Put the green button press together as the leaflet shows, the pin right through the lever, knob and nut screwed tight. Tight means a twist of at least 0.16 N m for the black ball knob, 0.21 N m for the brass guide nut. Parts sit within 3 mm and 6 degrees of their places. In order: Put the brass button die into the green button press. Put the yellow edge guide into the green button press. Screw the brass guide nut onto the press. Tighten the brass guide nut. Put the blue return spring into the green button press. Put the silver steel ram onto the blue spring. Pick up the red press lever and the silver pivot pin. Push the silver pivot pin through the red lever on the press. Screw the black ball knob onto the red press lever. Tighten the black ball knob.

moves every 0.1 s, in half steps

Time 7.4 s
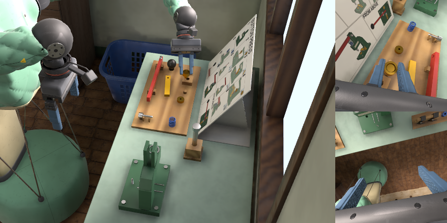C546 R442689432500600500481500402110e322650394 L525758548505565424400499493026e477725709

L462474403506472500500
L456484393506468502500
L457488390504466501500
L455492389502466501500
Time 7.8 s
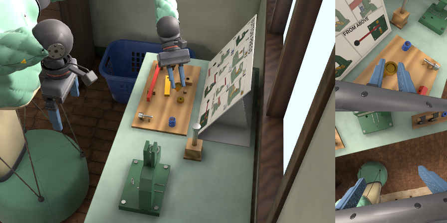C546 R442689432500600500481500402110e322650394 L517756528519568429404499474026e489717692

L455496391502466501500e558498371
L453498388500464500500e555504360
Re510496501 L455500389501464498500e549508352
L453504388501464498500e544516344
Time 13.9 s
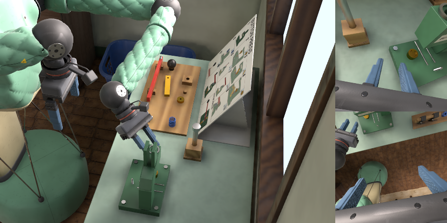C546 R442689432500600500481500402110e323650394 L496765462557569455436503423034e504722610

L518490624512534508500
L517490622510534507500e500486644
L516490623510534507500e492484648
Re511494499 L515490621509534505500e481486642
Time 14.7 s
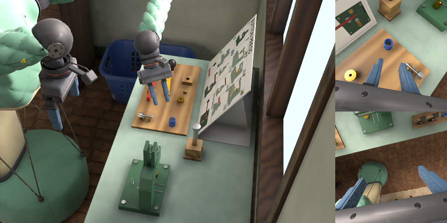C546 R442689432500600500481500402110e322650394 L503762517524580445406504466034e497716673

L516490623505536506500e448504622
L516492623503536505500e443514617
L517490620501536504500e440514605
L511502603501530504500e451522582
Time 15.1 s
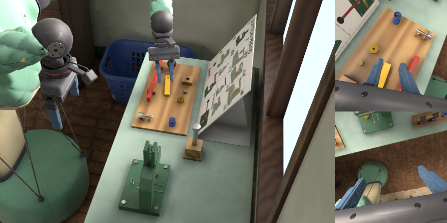C546 R442689432500600500481500402110e322650394 L506760539508582443401502488034e485716698

L511504584501524504500e461522562
L508508557501516502500e477514535
L504512530501508502500
L500506515500504500500
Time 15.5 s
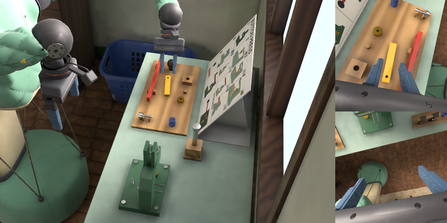C546 R442689432500600500481500402110e322651394 L508762554497582443400500504034e478719708

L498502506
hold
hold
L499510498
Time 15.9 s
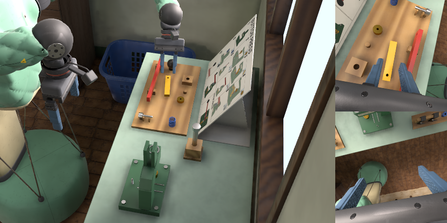C546 R442689432500600500481500402110e323650394 L508763555497582443400500505034e478720709

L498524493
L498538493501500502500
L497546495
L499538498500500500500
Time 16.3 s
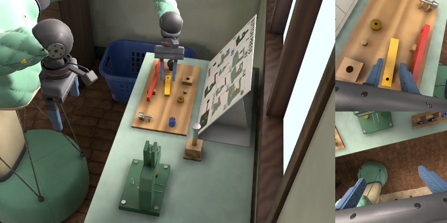C546 R442689432500600500481500402110e323650394 L508772553496582443400499505034e479723707

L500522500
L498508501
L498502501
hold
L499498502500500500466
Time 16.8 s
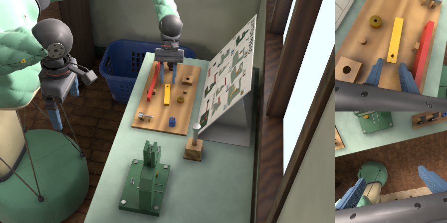C546 R442689432500600500481500402110e322650394 L508774553497582443400499505034e479725707

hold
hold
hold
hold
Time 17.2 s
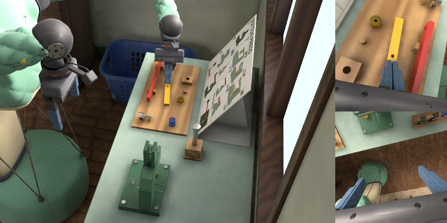C546 R442689432500600500481500402110e322650394 L508774553496582443400499505001e479725707

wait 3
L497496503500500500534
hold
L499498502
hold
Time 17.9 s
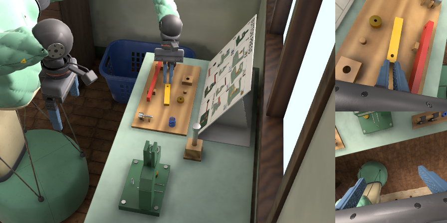C546 R442689432500600500481500402110e322650394 L508774553496582443400499505010e479725707

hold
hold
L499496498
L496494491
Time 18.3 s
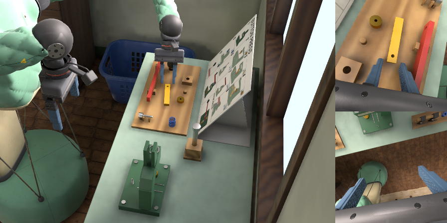C546 R442689432500600500481500402110e322650394 L508774553496582443400499505034e479725706

L497494480e517494476
Re513496500 L497494468
L497496460e526504460
L498496458e527506458
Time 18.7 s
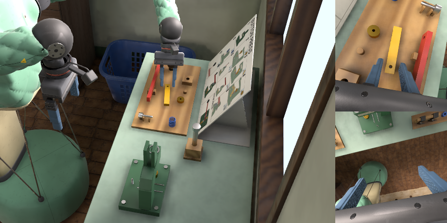C546 R442689432500600500481500402110e323650393 L508772546496582443400499505034e483723701

L497506468
L498500479
L497496489
hold
